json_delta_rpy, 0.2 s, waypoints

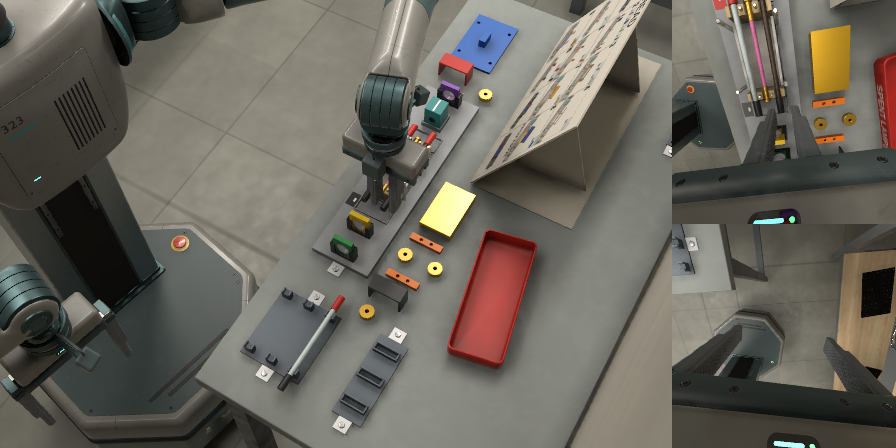R 436 -221 1024, 0 0 -100, 0 -100 0, 128. L 514 329 946, 1 0 -100, 98 21 1, 23. Base. Camera 1054 -259 2198, -39 34 -86, 72 69 -5

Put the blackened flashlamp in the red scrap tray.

{"right": {"position": {"x": 0.7, "y": -0.3, "z": 0.0}}, "left": {"position": {"x": -4.8, "y": 3.7, "z": -4.7}, "rotation": {"roll": 0.1, "pitch": 0.5, "yaw": 0.0}}, "base": {"forward": -0.1, "left": 0.1, "turn_left": 0.0}}
